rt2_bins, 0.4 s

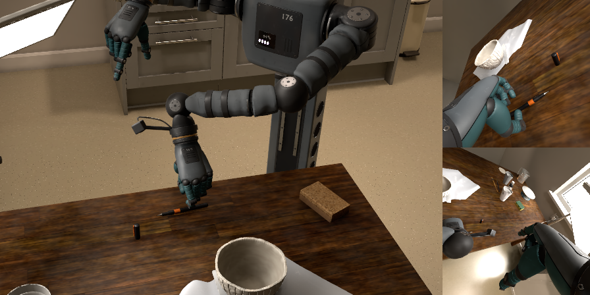R 443 -210 309, 0 0 -100, 100 0 0, 72, tips 15 -12 123, 16 105 124, 6 44 75, -10 40 66, -21 39 60. L 500 -26 33, 0 0 -100, -64 -77 -1, 16, tips 17 -25 106, 17 -69 108, 6 -44 74, -10 -40 66, -21 -39 60. Camera 1464 578 1012, -71 -38 -59, -50 87 4

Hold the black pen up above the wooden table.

0 128 128 128 128 128 128 64 128 128 128 128 128 128 128 128 128 128 128 128 128 128 128 126 130 108 126 127 128 213 128 128 128 128 128 128 128 128 128 128 128 128 128 128 128
